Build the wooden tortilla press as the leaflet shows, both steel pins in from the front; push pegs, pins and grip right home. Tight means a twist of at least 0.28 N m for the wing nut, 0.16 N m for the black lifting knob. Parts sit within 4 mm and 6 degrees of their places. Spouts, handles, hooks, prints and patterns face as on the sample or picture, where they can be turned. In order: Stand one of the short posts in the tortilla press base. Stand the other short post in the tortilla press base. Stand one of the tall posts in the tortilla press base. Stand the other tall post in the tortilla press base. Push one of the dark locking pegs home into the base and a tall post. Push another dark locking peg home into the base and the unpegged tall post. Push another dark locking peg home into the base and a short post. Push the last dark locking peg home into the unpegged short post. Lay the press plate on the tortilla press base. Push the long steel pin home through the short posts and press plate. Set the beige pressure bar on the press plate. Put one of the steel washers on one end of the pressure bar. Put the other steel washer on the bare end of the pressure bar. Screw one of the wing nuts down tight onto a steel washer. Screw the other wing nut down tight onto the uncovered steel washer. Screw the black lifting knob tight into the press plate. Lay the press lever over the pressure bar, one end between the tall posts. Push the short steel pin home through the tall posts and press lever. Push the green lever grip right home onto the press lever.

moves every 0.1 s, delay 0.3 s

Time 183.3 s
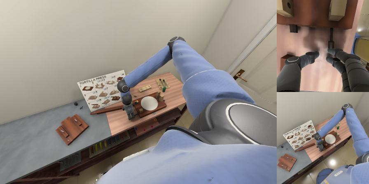C549 R475696351500600500541500409023t500477676i515524679m485521678e558562399 E470549

R500498500
Ri500495498
hold
R501499500
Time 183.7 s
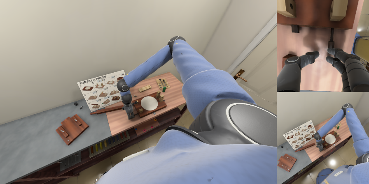C549 R475695351500600500541500409023t500477676i515523678m485521678e558561399 E470549

R503499501
R504499502i500497500
R506499503
R507499503
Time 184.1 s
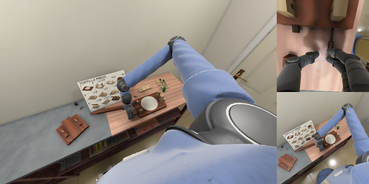C549 R475695352500600500541500409022t500477676i515521677m485521678e558561399 E470549

R509499503
R511500503
R512501504i500499500
R513501505
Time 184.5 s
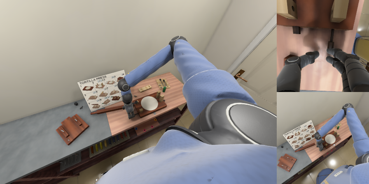C549 R476695353500600500541500409021t500477676i515521678m485521678e561561399 E470549

R514501505
R514501504i500501500
R514501504
R513501504i500502501e510496499
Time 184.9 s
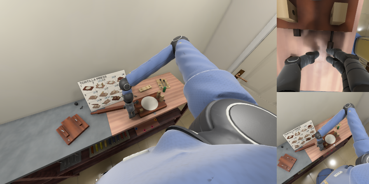C549 R478694354499600500540500408021t500477676i515519677m485521678e564561399 E470549

R513501504
R513501504i500502501
R513501504
R513500504
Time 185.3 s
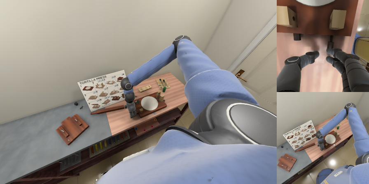C549 R480694355499600500540500408021t500477676i515520678m485521678e566560399 E470549

R513500505
R513501505
R513501504
R513500504
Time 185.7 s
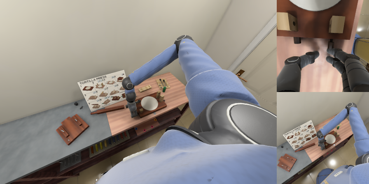C549 R482694356499600500540500408022t500477676i515522678m485521678e569559398 E470549

R513500504
R512501504
hold
R511501503
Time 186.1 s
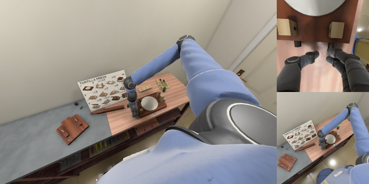C549 R484694357499600500540500408022t500477676i515522678m485521678e572559398 E470549

hold
hold
R503499500501498499500
R496496497500499499500i500499500
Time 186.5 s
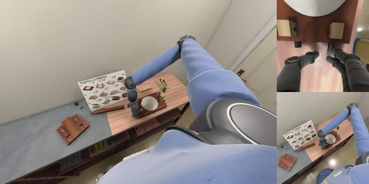C549 R485695357499600500539500408022t500477676i515522678m485521678e573559398 E470549

R493486493500499500500
R491477489
R491478488e489487502
R493485491
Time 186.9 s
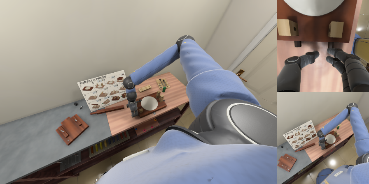C549 R483694356500600500538500408022t500477676i515522678m485521678e570559397 E470549

R496491495
hold
hold
hold
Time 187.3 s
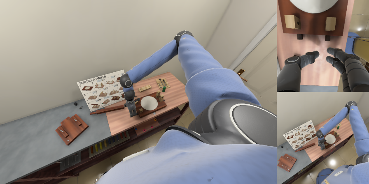C549 R480685352499600500539501408022t500477676i515522678m485521678e566554398 E470549

hold
hold
B503503500
B511513500
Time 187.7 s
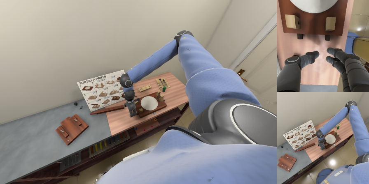C549 R480685352499600500539500408022t500477676i515522678m485521678e566553398 E470549

B521523500
B527530500
R495500500500500499500 B527530500
B520522500
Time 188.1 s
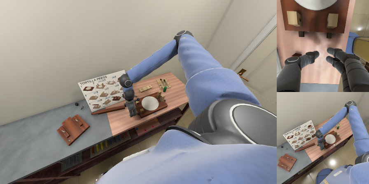C549 R478685352499600500539500408022t500477676i515522678m485521678e564554399 E470549

B510511501
hold
hold
hold
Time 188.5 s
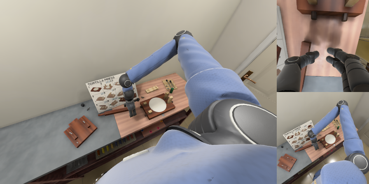C549 R481685352500600500539500408022t500477676i515522678m485521678e569553397 E470549

hold
hold
hold
hold
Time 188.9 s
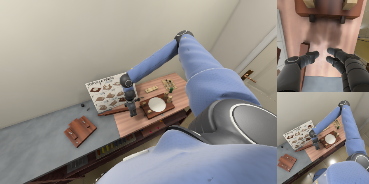C549 R479685352499600500539500408022t500477676i515522678m485521678e564554399 E470549

hold
hold
R491491496500503500500t500496500i500503500m500504500
R479483493500505500500t500488500i500512500m500512500
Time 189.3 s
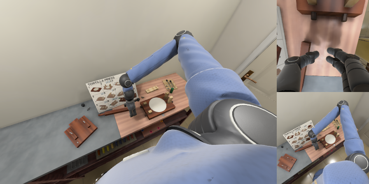C549 R480685352500600500539500408022t500477676i515522678m485521678e566554398 E470549

R466477489500508499500t500480500i500520500m500520500
R458476486500511499500t500476500i500525500m500525500e455488504
R452481484501513500500t500474500i500526500m500526500e449491502
R451489483501514500500t500474500i500527499m500527500e447498500
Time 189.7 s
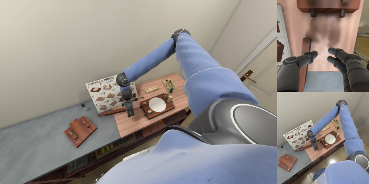C549 R473680350499600500534500406037t500469677i515529679m485529678e560552399 E470549

R449494482500514500500t500475500i500527499m500527500e446502497
R449498483500514500500t500475500i500527500m500526500e448505495
R448499482500514500500i500518500m500518499
R448499482500514501500t500489500i500511499m500511499
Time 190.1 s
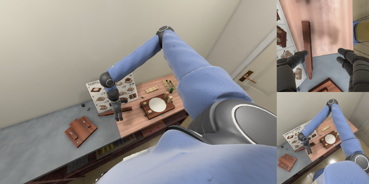C549 R453674344500600500514500401102t500437677i515561679m485561679e537549400 E470549

R449499482500514501500t500493499
R449499483501514500500
R448499482501514500500t500499500i500501500m500501500
R447499482501514501500
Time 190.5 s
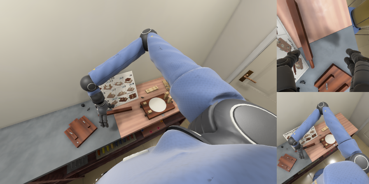C549 R430674337500600499492499400147t500415677i515584678m485584678e513551397 E470549

R449499483501514501500e450481479
R449499482500514501500
R448500482500514501500
R450504483500514501500
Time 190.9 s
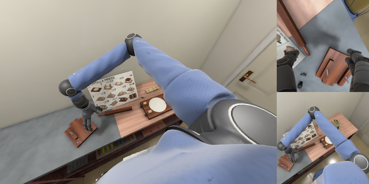C549 R407674329501600500470500405151t500413677i515586678m485586678e491555390 E470549

R453507485501513501500
R458510486501511501500e460490473
R468512489501508501500e468489477
R481511493501505501500
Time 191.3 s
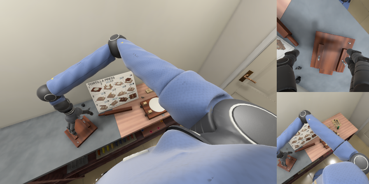C549 R384675323501600499450500413150t500413677i515586678m485586678e470553380 E470549

R493507496
hold
hold
hold
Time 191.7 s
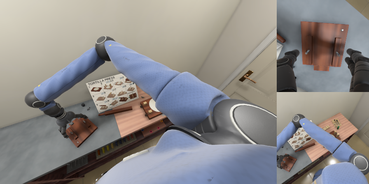C549 R372680319501600500441501420150t500413677i515586678m485586678e457552370 E470549

hold
R501507498
R502514498499501500500
R503517499
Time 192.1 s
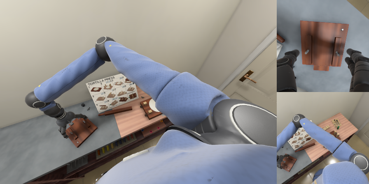C549 R372680319500600500441500419150t500413677i515586678m485586678e457552370 E470549

R502517500500500501500
R501516498
R501513498
R500507499
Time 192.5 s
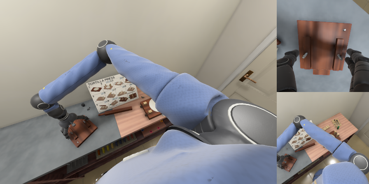C549 R373686319500600499440499420150t500413677i515586678m485586678e458556370 E470549

hold
hold
Rt500509500i500491500m500491500
Rt500512500i500488500m500488500
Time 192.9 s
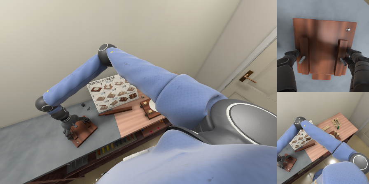C549 R373691319499600499440499420151t500413677i515586678m485586678e458561370 E470549

Rt500511500i500488500m500488500
Rt500505502i500497501m500497501
Rt500516505i500488504m500488504
Rt500530504i500478504m500478504
Rt500533503i500474504m500474504
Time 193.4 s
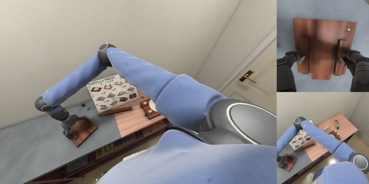C549 R373691319499600500440499420135t500420676i515577677m485577677e457560370 E470549

Rt500534501i500472502m500472502
Rm500471502
Ri500471502
Ri500472502
R501495499
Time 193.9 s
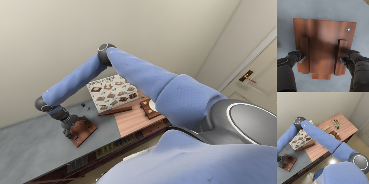C549 R373691319499600500440499420131t500423678i515577679m485577679e457560370 E470549

R503485500e501489502
R511477503500498500500
R524476507500495500500
R536477511500494500500
R540479513500493500500
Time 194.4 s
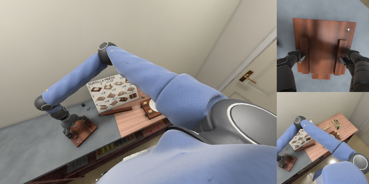C549 R374688319499600499441499420131t500422677i515576679m485576679e458559370 E470549

R541483514500493500500e532483522
R541486513501493500500
R539484513501493499500
R540484513500493499500
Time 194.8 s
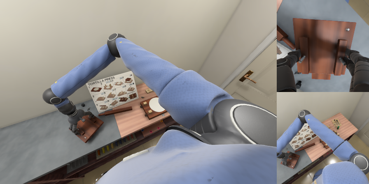C549 R390680324499600500449499414131t500422677i515576679m485576679e470551379 E470549

R540485513500493499500e537484517
R541486513501493499500e536484515
R541487512501493499500e538485515
R540488513500493500500e540488513
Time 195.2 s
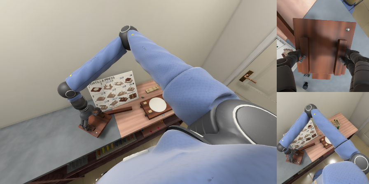C549 R408675330498600501459500409131t500422677i515576679m485576679e486545387 E470549

R540491513500492500500e542492512
R542493513500492499500e541494510
R541493513501493499500e542494510
R541495513501493499500e544495509
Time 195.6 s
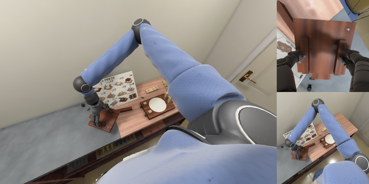C549 R426671337498600501470501405131t500422677i515576679m485576679e502538393 E470549

R541496512500493500500e547496507
R542496512500493500500e548497505
R542496513501493499500e547496504
R542497514501493499500e549498502
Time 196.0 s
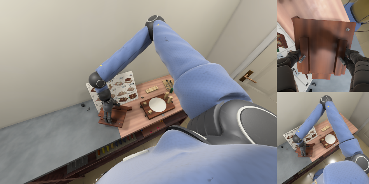C549 R445670343498600502481502402131t500422677i515576679m485576679e521536398 E470549

R541496513501493500500e552497500
R541496512501493500500e552496498
R541496512500493499500e553498496
R541496513500492499500e557498494
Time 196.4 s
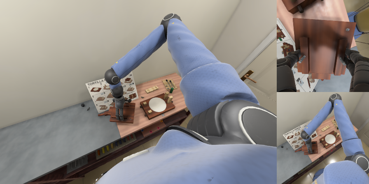C549 R461670348498600503491502400131t500422677i515576679m485576679e542535399 E470549

R541496513501493500500e556500490
R541496513501493500500e559500488
R542496512501493499500e558501486
R540495513501493500500e558500482
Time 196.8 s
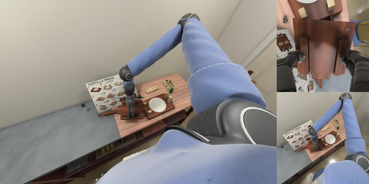C549 R482670356497600503505503400131t500422677i515576679m485576679e565534397 E470549

R541497512501493500500e560503478
R541495513501493499500e560504476
R541495513501493499500e558504474
R540496513501493500500e557506470
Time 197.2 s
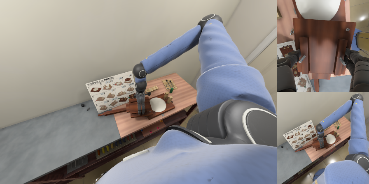C549 R501670362497600504516505401131t500422677i515576679m485576679e590534391 E470549

R541497513501493500500
R541497512501493499500
R539496512501493499500
R537497512501494499500e547521463
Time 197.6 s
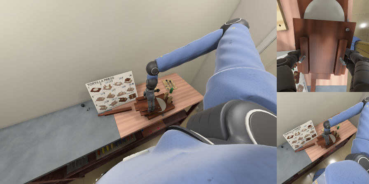C549 R520670368496600505528505404131t500422677i515576679m485576679e615536379 E470549

R530499510501495500500e540524466
R521503506501496500500e526518477
R511503503e513509488
hold
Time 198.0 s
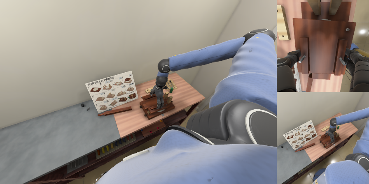C549 R537670374497600505538506408131t500422677i515576679m485576679e637543364 E470549

hold
hold
hold
R501497498501500500500
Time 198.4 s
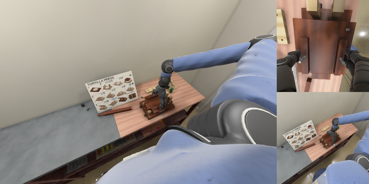C549 R541672376496600505540506409131t500422677i515576679m485576679e643547358 E470549

R502499499
R501500498501500499500
R500500497
R500500497
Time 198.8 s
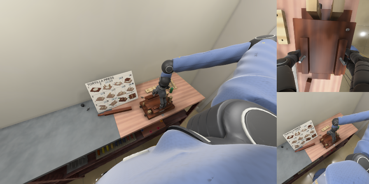C549 R541673376497600506540507409131t500422677i515576679m485576679e643547358 E470549

R500500497
R500500497499500500500
R500501499498500499500
R499501500497500498500
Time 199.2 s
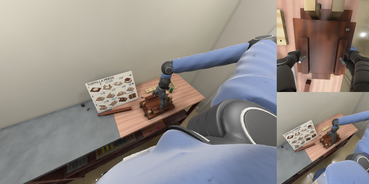C549 R542675376498600507540507409131t500422677i515576679m485576679e643548358 E470549

R498500500497500498500
R498500500498499499500
R499501500499499499500
R499501499499500499500
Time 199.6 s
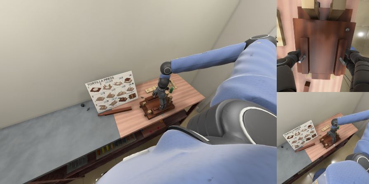C549 R542677376499600503540503408131t500422677i515576679m485576679e640548360 E470549

R499501499
R499501499
R500501499
R500501499
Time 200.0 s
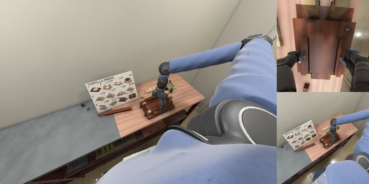C549 R542679376500600501540501409131t500422677i515576679m485576679e638548363 E470549

R500501498e505507495
R499499498e505509495
R500499498e504504497
hold
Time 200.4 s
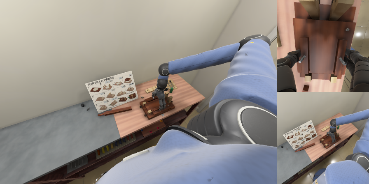C549 R542681376500600501540500409131t500422677i515576679m485576679e637549363 E470549

hold
hold
R500496499
hold
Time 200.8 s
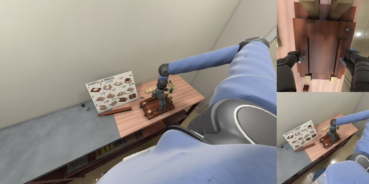C549 R542682377500600500540500409131t500422677i515576679m485576679e638551363 E470549

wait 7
R500498498t500517502i500487502m500487502
Rt500499500i500500501m500500501
Rt500499500i500502500m500502500
Rt500498500i500503500m500503500
Rt500498500i500503500m500503500
Rt500497500i500503500m500504500
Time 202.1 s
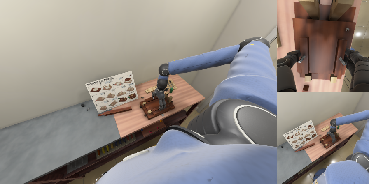C549 R542682376500600500540500409135t500420677i515577679m485577679e638551362 E470549

Rm500502500
R499499499i500501500
R499496499m500501500
R499490499i500501500
R498483498
R499477498
R500477499
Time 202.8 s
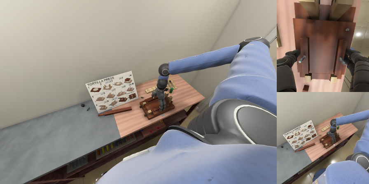C549 R542682377500600501540500409143t500416677i515581679m485582679e638551362 E470549

R500482498
R499488499
R499494499
hold
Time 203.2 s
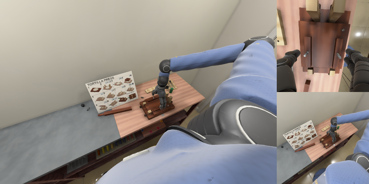C549 R542673377500600501540501409144t500416677i515582679m485583679e640549360 E470549

hold
B500499500
B499496500
B499493500
